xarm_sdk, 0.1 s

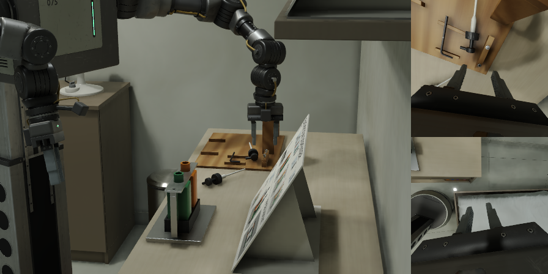R 454 -361 242, 28 -7 -96, 61 -76 23, 30. L 414 529 89, 0 0 -100, 82 58 0, 56. Camera 1508 -1240 733, -58 76 -29, 80 60 -1
right.set_servo_cartesian([454.0, -361.1, 242.3, 166.6, -9.7, 40.8])
right.set_gripper_position(232)
left.set_servo_cartesian([414.1, 529.4, 88.9, -179.9, 0.1, 125.4])
left.set_gripper_position(434)

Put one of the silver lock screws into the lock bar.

right.set_servo_cartesian([453.7, -360.9, 242.5, 166.5, -9.7, 40.8])
left.set_servo_cartesian([414.2, 529.5, 88.8, -179.9, 0.1, 125.3])
left.set_gripper_position(203)
